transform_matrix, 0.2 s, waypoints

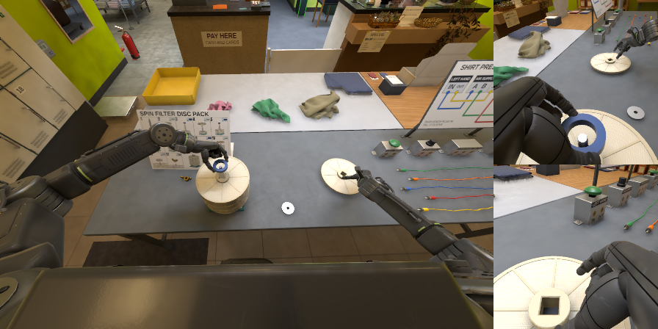R 513 -505 67, 53 22 -82, 38 -93 -1, 50, tips 13 -4 105, 12 82 105, 5 37 62, -8 34 56, -18 33 50. L 448 88 263, -42 -40 -82, -69 72 0, 30, tips 13 -10 104, 12 -67 105, 5 -38 52, -8 -36 47, -18 -35 43. Base. Head -1 56. Camera 125 -2 743, 56 -1 -83, -2 -100 0
right matrix: 0.757 0.375 0.535 0.513 0.303 -0.927 0.222 -0.505 0.579 -0.006 -0.815 0.067; gripper: 0.050; thumb: 0.013 -0.004 0.105; index: 0.012 0.082 0.105; middle: 0.005 0.037 0.062; ring: -0.008 0.034 0.056; little: -0.018 0.033 0.050
left matrix: -0.585 -0.695 -0.418 0.448 -0.568 0.719 -0.400 0.088 0.579 0.004 -0.816 0.263; gripper: 0.030; thumb: 0.013 -0.010 0.104; index: 0.012 -0.067 0.105; middle: 0.005 -0.038 0.052; ring: -0.008 -0.036 0.047; little: -0.018 -0.035 0.043
base: 0.000 0.000 0.000
head: -0.015 0.977

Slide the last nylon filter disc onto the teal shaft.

right matrix: 0.757 0.376 0.535 0.523 0.303 -0.927 0.223 -0.502 0.579 -0.007 -0.815 0.057; gripper: 0.043; thumb: 0.013 0.001 0.105; index: 0.013 0.077 0.105; middle: 0.005 0.036 0.062
left matrix: -0.585 -0.695 -0.418 0.447 -0.567 0.719 -0.401 0.089 0.579 0.002 -0.815 0.259; gripper: 0.014; thumb: 0.014 -0.028 0.101; index: 0.014 -0.050 0.102; ring: -0.008 -0.035 0.047; little: -0.018 -0.035 0.044
head: -0.016 0.976
